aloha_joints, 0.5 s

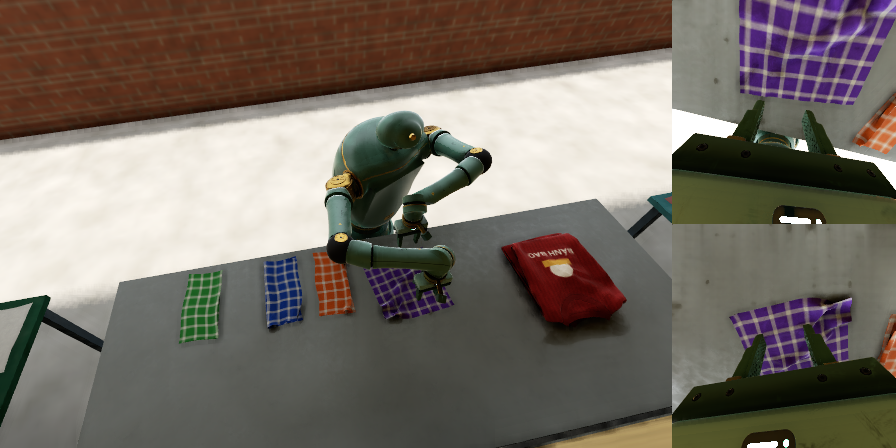R joints 123 41 -101 90 -114 109 34, 583 -233 925, 2 -1 -100, -36 -93 0, 53. L joints 129 -11 -96 90 141 -97 105, 387 -132 928, 2 1 -100, -39 -92 -2, 54. Torso joints 183. Base. Camera 823 -749 1955, -52 35 -78, 60 80 -4
[2.250, -0.195, -1.670, 1.573, 2.468, -1.698, 1.831, 0.49, 2.143, 0.718, -1.762, 1.577, -1.991, 1.907, 0.596, 0.48, 0.183, 0.000, 0.000, 0.000]

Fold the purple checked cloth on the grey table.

[2.221, -0.312, -1.686, 1.478, 2.446, -1.662, 1.874, 0.49, 2.114, 0.756, -1.778, 1.593, -1.996, 1.885, 0.574, 0.48, 0.185, 0.000, 0.000, 0.000]
